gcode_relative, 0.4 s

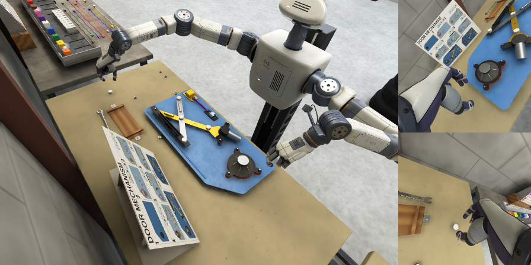R 701 -552 111, -1 1 -100, 87 -50 -1, 22, tips 15 21 124, 15 73 125, 6 44 74, -10 40 66, -22 40 59. L 421 299 163, 0 -1 -100, -91 42 0, 47, tips 15 -16 124, 24 -78 125, 6 -78 125, -10 -41 66, -21 -39 60. Base. Camera 944 430 826, -43 -47 -77, -78 62 6

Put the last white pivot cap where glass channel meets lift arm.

T1 G91 G1 X4.0 Y-20.7 Z-29.2 A0.0 B0.0 C0.0 S22.8
T2 G91 G1 X0.0 Y0.0 Z0.0 A0.0 B0.0 C0.0 S46.3
